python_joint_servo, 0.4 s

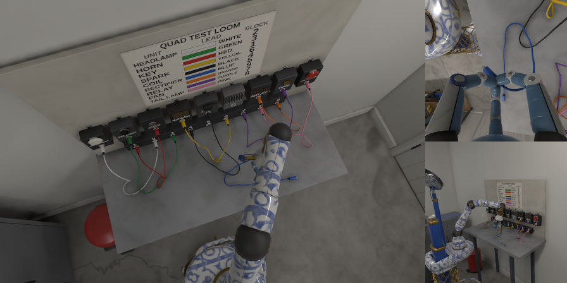R joints 23 27 -14 78 8 93 6, 429 -219 157, -23 21 -95, 69 -65 -31, 0, tips 0 -6 131, 8 3 134, -8 3 134. Torso joints 476. Base. Camera 260 15 1225, 30 -10 -95, -30 -95 0
arm.servo_j([0.404, 0.468, -0.240, 1.364, 0.141, 1.632, 0.104])
arm.gripper.move(0.000)
arm.move_thumb(0.000, -0.006, 0.131)
arm.move_index(0.008, 0.003, 0.134)
arm.move_middle(-0.008, 0.003, 0.134)
torso.move(0.476)
base.move(0.000, 0.000, 0.000)

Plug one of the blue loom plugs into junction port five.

arm.servo_j([0.392, 0.463, -0.286, 1.370, 0.275, 1.646, 0.431])
arm.gripper.move(0.015)
arm.move_thumb(0.000, 0.008, 0.119)
arm.move_index(-0.017, -0.010, 0.109)
arm.move_middle(0.017, -0.010, 0.109)
